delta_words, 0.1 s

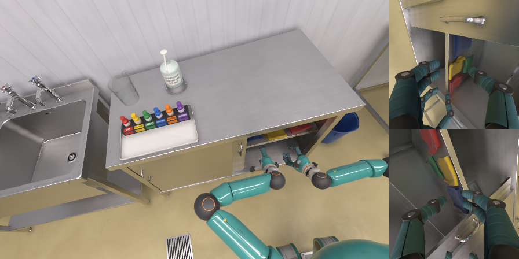R 333 1017 416, -26 50 82, -25 79 -56, 30, tips 0 -24 145, 12 23 146, -12 23 146. L 185 954 380, 0 68 74, -13 -73 67, 53, tips 0 36 145, 12 -34 147, -12 -34 147. Base. Camera 1665, -15 85 51, 98 18 0

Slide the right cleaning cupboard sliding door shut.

R left 15 up 1 near 18 tipaway 1 cw 4 tipleft 6 open 1t500500500i500501500m500500500 L left 25 up 15 near 21 ccw 1 tipleft 1 open 12t500506500i500494500m500494500 B500500500
